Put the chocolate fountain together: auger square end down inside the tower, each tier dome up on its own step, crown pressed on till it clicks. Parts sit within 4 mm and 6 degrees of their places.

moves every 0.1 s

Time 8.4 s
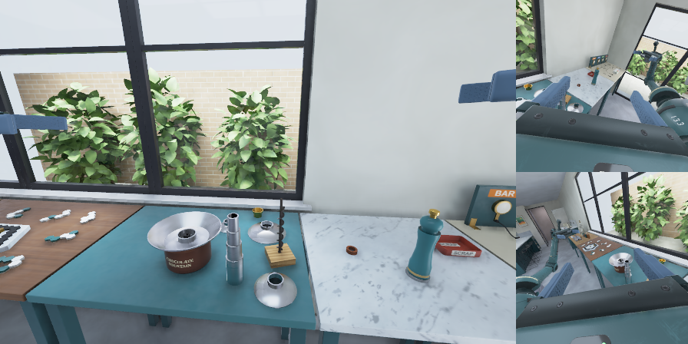C517 R552497304417507556556500583110e633556250 L426507325594507534534494406110e377567266 E495517

R500492500e499494503 L500492500e500490497
hold
hold
hold
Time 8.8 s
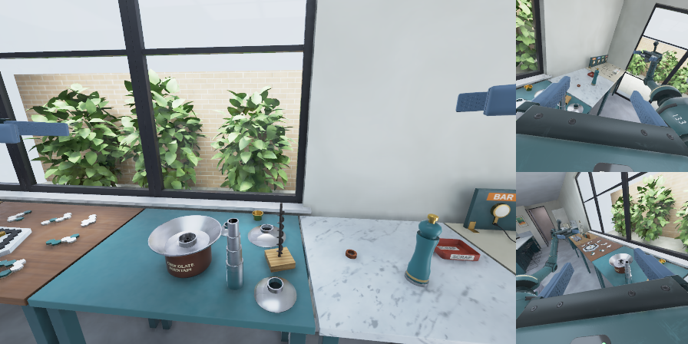C517 R552499304418507556556500583110e632558251 L426509325594507534534494406110e377568265 E495517

hold
hold
B502501499
B508503498
B517507495
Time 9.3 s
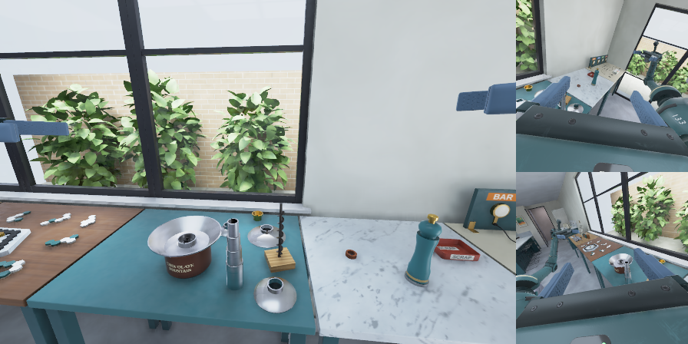C517 R552499304418507556556500583110e632557251 L426509325594508534534494406110e376567266 E495517

B526512492
B535516489
B544520487
B551522485
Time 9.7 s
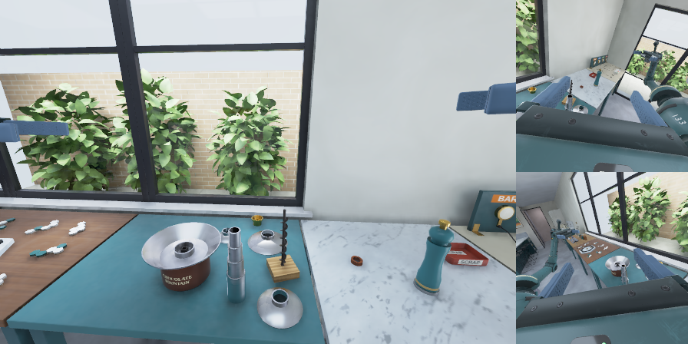C517 R552499304418507556556500583110e632557251 L426509325594507534534494406110e377567266 E495517

B556525484
B560526482
B563527481
B564528481
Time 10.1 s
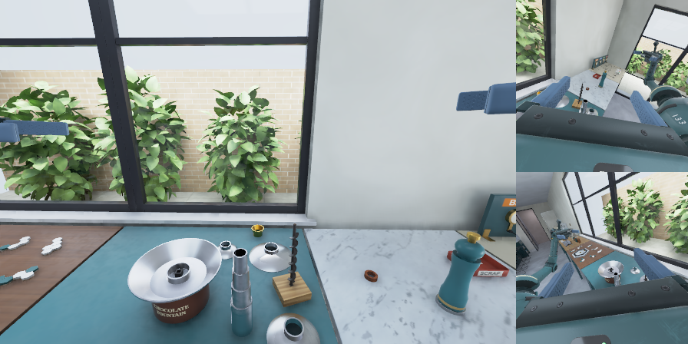C517 R552499304418507556556500583110e632557251 L426509325594507534534494406110e377567265 E495517

B564528481
B562527482
B559526482
B554524484
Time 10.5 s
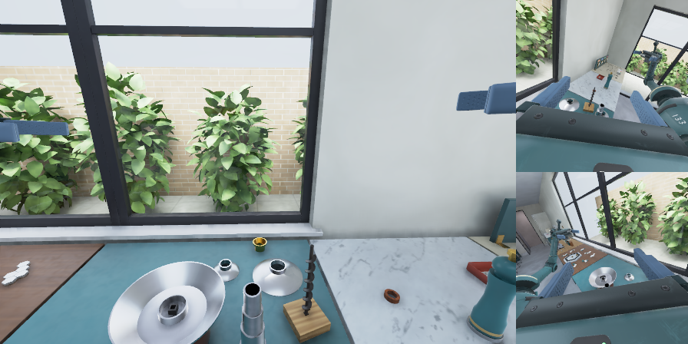C517 R552499304418507556556500583110e632557250 L426509325594508534534494406110e377567265 E495517

B548521485
B541518488
B533515490
B524511493
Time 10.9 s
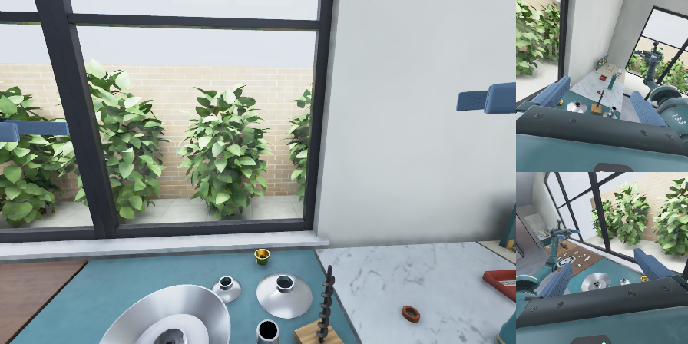C517 R552499304418507556556500583110e632557250 L426509325594508534534494406110e377567265 E495517

B515506495
hold
hold
hold
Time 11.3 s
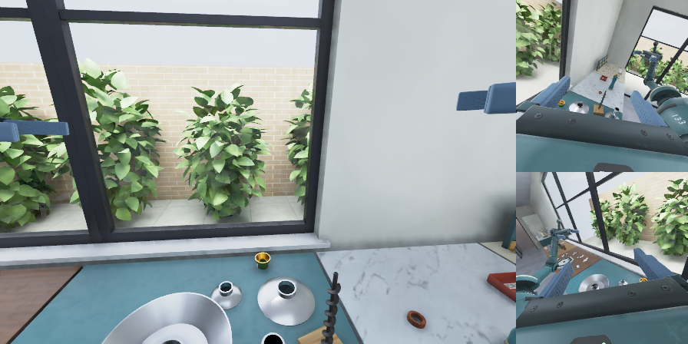C517 R552499304417507556556500583110e632557250 L426509325594508534534494406110e377567265 E495517

hold
hold
hold
hold
E502503
